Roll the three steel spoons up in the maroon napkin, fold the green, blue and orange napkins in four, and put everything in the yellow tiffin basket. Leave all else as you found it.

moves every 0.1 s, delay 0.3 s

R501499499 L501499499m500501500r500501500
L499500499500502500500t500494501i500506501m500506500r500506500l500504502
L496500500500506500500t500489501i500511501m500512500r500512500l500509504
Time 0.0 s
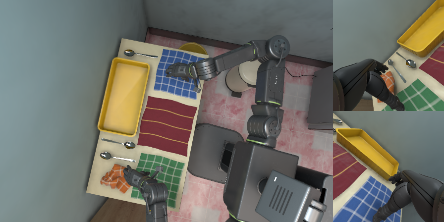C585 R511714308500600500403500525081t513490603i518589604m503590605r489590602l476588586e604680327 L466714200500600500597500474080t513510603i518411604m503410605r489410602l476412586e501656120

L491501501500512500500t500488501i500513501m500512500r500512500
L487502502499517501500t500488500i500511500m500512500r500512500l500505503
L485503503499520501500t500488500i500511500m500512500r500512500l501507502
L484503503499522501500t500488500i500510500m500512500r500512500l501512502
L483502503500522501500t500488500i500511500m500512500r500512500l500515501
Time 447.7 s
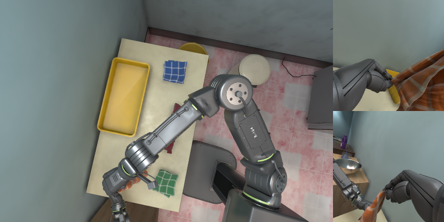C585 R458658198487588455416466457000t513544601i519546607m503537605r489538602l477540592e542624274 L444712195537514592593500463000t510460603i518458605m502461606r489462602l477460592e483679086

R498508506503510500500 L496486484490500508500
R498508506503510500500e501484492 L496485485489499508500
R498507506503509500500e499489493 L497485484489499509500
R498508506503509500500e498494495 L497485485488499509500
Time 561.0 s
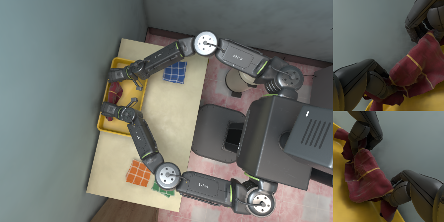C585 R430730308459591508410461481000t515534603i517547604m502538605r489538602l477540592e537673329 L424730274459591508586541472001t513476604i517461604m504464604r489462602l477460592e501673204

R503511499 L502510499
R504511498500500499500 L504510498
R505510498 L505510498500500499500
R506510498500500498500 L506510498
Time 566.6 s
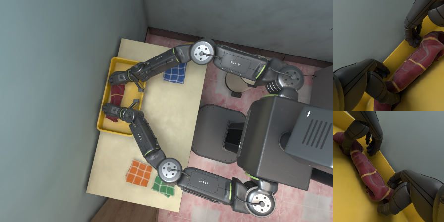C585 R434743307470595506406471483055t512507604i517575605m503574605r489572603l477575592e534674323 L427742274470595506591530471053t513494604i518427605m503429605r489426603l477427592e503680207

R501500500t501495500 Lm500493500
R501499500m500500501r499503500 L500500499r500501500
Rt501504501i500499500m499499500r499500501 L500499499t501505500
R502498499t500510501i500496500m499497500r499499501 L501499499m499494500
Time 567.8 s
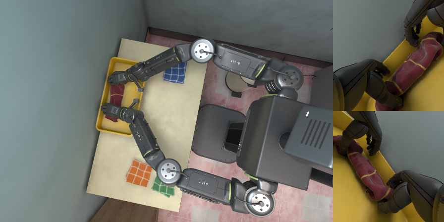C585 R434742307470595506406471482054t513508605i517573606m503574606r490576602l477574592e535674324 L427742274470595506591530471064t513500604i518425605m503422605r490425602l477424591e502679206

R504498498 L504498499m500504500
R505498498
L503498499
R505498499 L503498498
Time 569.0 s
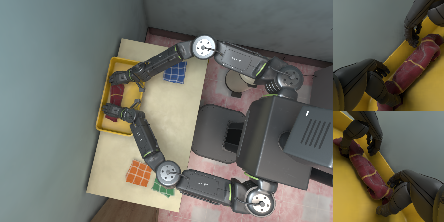C585 R435741307470595506406471483058t513504605i517575606m503574605r490576602l477574592e536674327 L429741273470595506591531471058t512497604i518425605m503425605r490425602l477424591e502677205

L502498499
R503497499 L502496499
R503494499 L503494499
R504489499 L503490499
R504487498 L504488499
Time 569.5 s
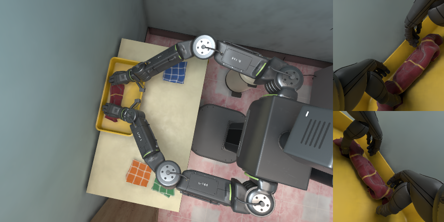C585 R436741307470595506406471483058t513504605i517575606m503574605r490576602l477574592e536674327 L429741273470595506591530471058t512497604i518425605m503425605r490425602l477424591e502677205

R505485498 L504486499
R505485499 L504485499
R505485499 L504484498
R505485499 L504485498
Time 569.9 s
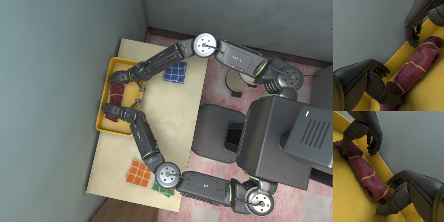C585 R436738307470595506406471482058t513504605i517575606m503574605r490576602l477574592e537672329 L429738273470595506591531471058t512497604i518425605m503425605r490425602l477424591e501675203

R505487499 L504487498
R505488498 L504488499
R504490499 L503490499
R503492498 L503492499
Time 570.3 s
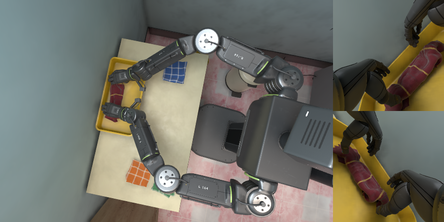C585 R437734307470595506406471483058t513504605i517575606m503574605r490576602l477574592e538669331 L430734273470595506591531471058t512497604i518425605m503425605r490425602l477424591e500672201

hold
hold
hold
hold
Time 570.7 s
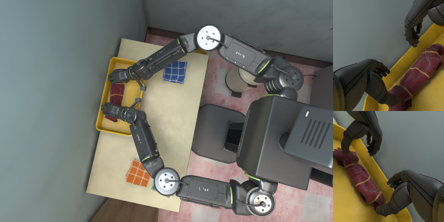C585 R438730307470595506406471483058t513504605i517575606m503574605r490576602l477574592e539667332 L431730273470595506591531471058t512497604i518425605m503425605r490425602l477424591e500671200

R507493501500497499500t500505500i500496500m500494500r500495500l500496500 L505492495500504499500t500493500i500506500m500506500r500506500l500506500e499490492
R513486502499493498500t500510500i500490500m500489500r500489500l500490500 L509484489500508498500t500487500i500512500m500511500r500512500l500511500e497485480
R521478504499489496500t500511500i500489500m500488500r500489500l499491499e511474515 L515478480500514496500t500487500i500512500m500512500r500512500l500512500e496477463
R528476505498485495500t500510500i500489500m500493500r500489500e516474520 L520477471499518495500t500499500i500501500m500502500r500505500l500504500
R534479505498483494500t500503500i500494500m500495500r500495500l499500499e520483525 L522480465499522494500t500495500i500502500m500501500r500504500l500504500
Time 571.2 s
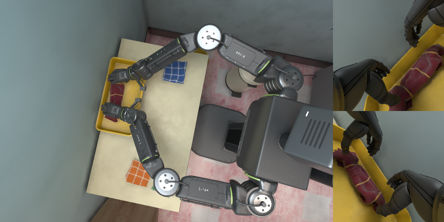C585 R438730307470595506406472482056t513505605i517574606m503573605r490574602l477573592e539666333 L431730273470595506591530470056t512495604i518427605m503427605r490427602l477426592e500670199

R538485504498482494500t500503500i500496500m500497500r500496500l500498500 L523485460498523494500t500500501i500503500m500502500r500502500
R540490504498481494500m500499500 L524490458498523494500t500496500i500505500m500505500r500503500
R541493503499481494500t500507499i500496499m500498500 L525494456498523495500t500496500i500504500m500505500
R542495503499481494500t500501500i500499500m500499500l500499500 L525496455497523495500t500494499m500501500
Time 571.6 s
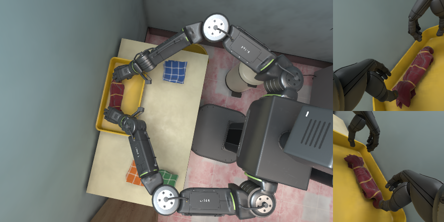C585 R446723308474597501408476469032t513516605i517561606m503562605r490561602l477564591e544658339 L437723265476597510585526454038t512486604i518435605m503435605r490437602l477436592e499662186

R543497502499481494500t500501500i500501500 L525498455497524495500t500498500m500501500e514486459
R543498502500481494500 L524499455496523496500
R543499501501481494500 L524500455496523496500m500501500
R543499499502481494500e520506515 L525501456496523496500
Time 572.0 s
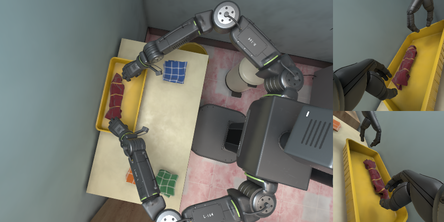C585 R458721309481598495415481451025t513520604i517557605m503559605r490560602l477562592e553660349 L445721252484598513572520433027t512481604i518441605m503440605r490440602l477438592e503655169

R544500498502481494500e519503513 L526501456496524496500
R545501496503481494500e518501512 L526502456496524496500
R545502495504481495500e517500510 L526503456495524497500e512515477
R546503494504481495500e517500509 L526505456494524497500e518518472
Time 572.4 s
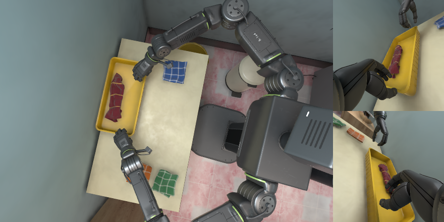C585 R472720310488599493426486435027t513519605i517559605m503559605r490559602l477562592e561663355 L452721237492599511553514416027t512480605i517441605m503441605r490440602l477438592e508654156

R546503493505481495500 L527505457494524498500e519515474
R547503493505481495500 L527506456494523498500e518512477
R547504491506481496500 L527507456494523499500
R548505490506482496500 L527508457493523499500
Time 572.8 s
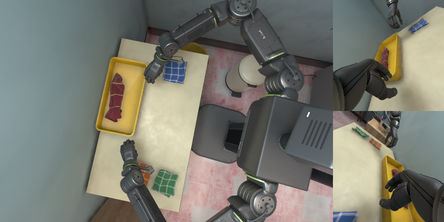C585 R486721309495600495440493420027t513519605i517559605m503559605r490559602l477562592e567663359 L461722223497600507530507405027t512481605i517441605m503441605r490440602l477438592e514659144

R548505490506483497500e513497505 L528509458493523499500
R548506489506484497500 L529511458493524500500
R547507488506485497500 L530512458493523500500
R543507488505486498500 L529513462494521500500
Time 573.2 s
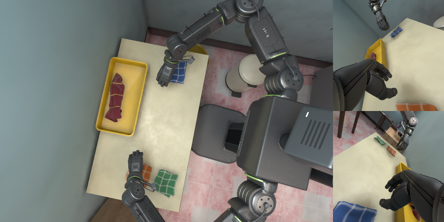C585 R501722306499600501458500409027t513519605i517559605m503559605r490559602l477562592e573663362 L469724209499600501505501400027t512481605i517441605m503441605r490440602l477438592e521662137

R538507489504489498500 L526512467495519500500
R530505491503491499500 L521511474496515500500
R523504493502494499500 L516508481497512500500
R514502496501496499500 L510505488
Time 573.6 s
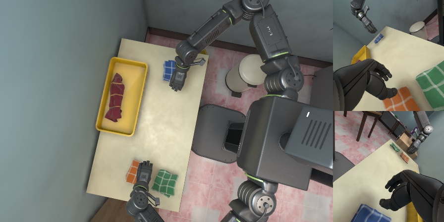C585 R516724303501600507474507404027t513519605i517559605m503559605r490559602l477562592e578662364 L478728196498600494480494402027t512481605i517441605m503441605r490440602l477438592e527663131

hold
L503501498499501500500
hold
hold
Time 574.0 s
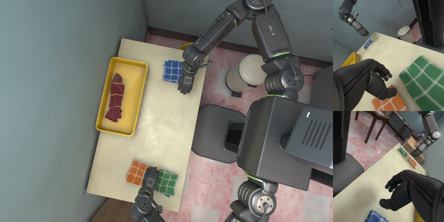C585 R524726300501599510482510402027t513519605i517559605m503559605r490559602l477562592e581662365 L484731189497600491466491407027t512481605i517441605m503441605r490440602l477438592e530664128

L501499500
hold
hold
R500500500
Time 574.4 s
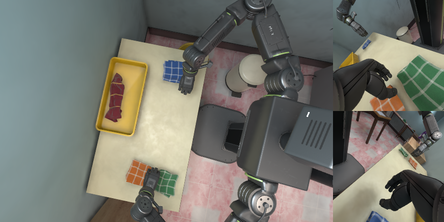C585 R525726300502599510483511402027t513519605i517559605m503559605r490559602l477562592e581662365 L484731188497599490465490407027t512481605i517441605m503441605r490440602l477438592e530664128

L500500501
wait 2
L501499500
R501500500
hold
B504499500
B514495500
B528491500
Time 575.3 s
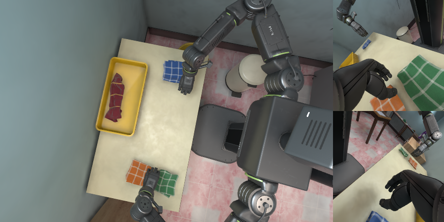C585 R524726300502599510483511402027t513519605i517559605m503559605r490559602l477562592e581662365 L484731188497599490465490407027t512480605i517441605m503441605r490440602l477438592e530664128

B539487500
B542487500
B535489500
B522493500
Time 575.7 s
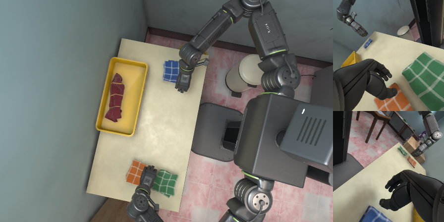C585 R519726304501599511483511402027t513519605i517559605m503559605r490559602l477562592e576662368 L478731192496599491465490407027t512481605i517441605m503441605r490440602l477438592e525664131

hold
hold
hold
hold
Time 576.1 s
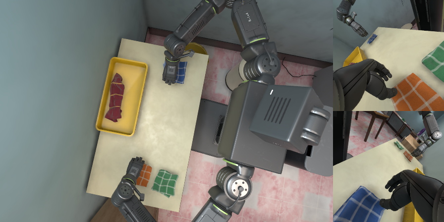C585 R506727312503599510483510402027t513519605i517559605m503559605r490559602l477562592e563662376 L465732200497599490465490407027t512481605i517441605m503441605r490440602l477438592e513664139

hold
hold
hold
hold
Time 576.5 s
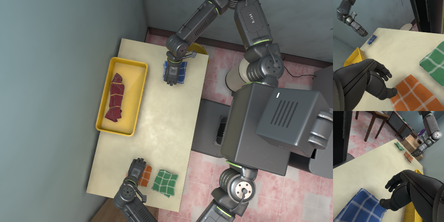C585 R507726311502599510483511402027t513519605i517559605m503559605r490559602l477562592e563662376 L467731199497599490465490407027t512480605i517441605m503441605r490440602l477438592e513664139

hold
hold
hold
L501502500
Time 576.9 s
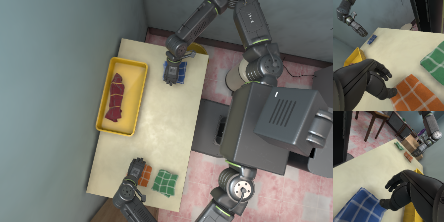C585 R507726311502599510483511402027t513519605i517559605m503559605r490559602l477562592e563662376 L467731199497599490465490407027t512480605i517441605m503441605r490440602l477438592e513664139

L502505501
L502510501
L502513501501500500500
L501515501
